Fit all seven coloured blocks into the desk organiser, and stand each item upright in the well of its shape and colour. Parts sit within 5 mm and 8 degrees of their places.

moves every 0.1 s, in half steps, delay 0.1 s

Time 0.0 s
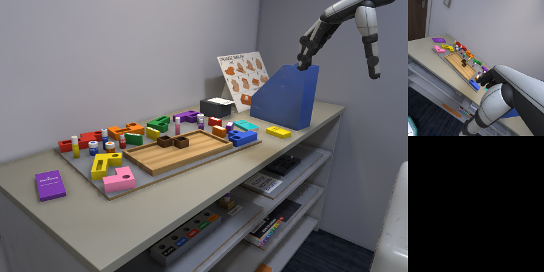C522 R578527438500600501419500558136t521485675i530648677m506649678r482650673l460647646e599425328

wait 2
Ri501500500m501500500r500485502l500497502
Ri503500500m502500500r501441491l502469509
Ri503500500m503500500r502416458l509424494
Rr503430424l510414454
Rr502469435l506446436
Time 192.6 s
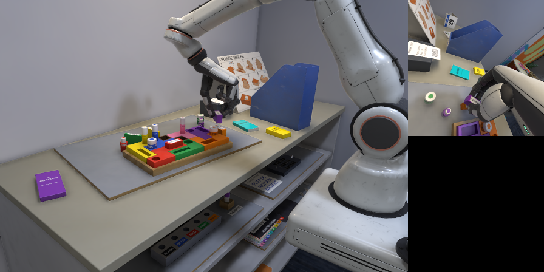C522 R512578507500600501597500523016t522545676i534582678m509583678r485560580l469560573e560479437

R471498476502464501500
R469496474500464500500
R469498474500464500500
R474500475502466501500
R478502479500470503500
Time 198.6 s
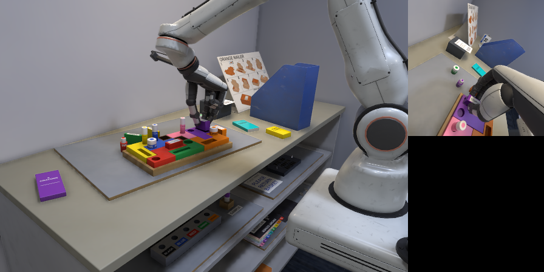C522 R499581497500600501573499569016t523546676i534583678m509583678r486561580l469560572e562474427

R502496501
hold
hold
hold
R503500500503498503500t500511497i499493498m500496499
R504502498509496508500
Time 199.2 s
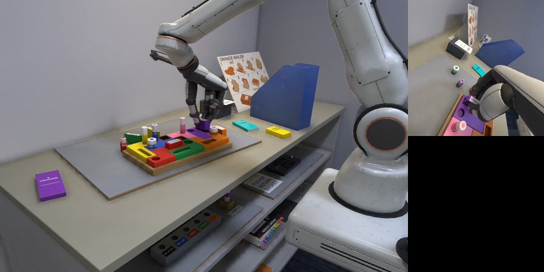C522 R499580497500600501573499569016t523546676i534583678m509583678r486561580l469560572e562474427

R504502495509498508500
R504500495
R503504500502500501500
R502504501
R503506500
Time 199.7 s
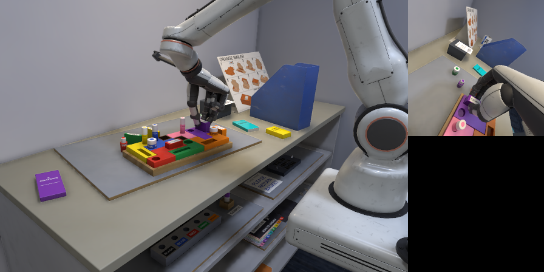C522 R499582497496600506572498570016t522546676i534583678m509583678r486561580l469560572e565473425

R503510500
R503498500
hold
hold
hold
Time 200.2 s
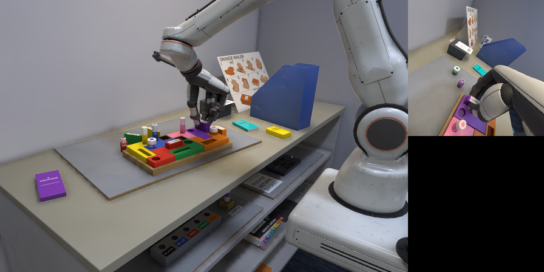C522 R500582497496600506572498570016t522546676i534583678m509583678r486561580l469560572e565473426

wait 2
R501496498
R501492498
hold
R502492501
hold
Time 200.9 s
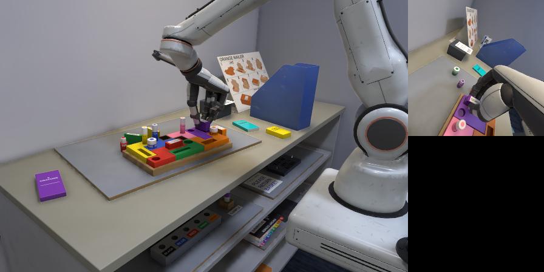C522 R499581497496600506572498570016t522546676i534583678m509584678r486561580l469560572e565473425

R503494500
hold
Rm499494497
hold
hold
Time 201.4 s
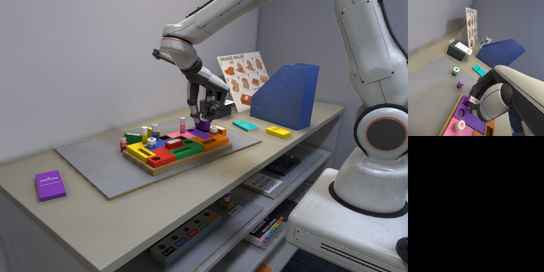C522 R500580497496600506572498570016t522546676i534583678m509583678r486561580l469560572e565473425

R501500498500502500500
R501502498502506501500
R503504500502506501500
R503504500
hold
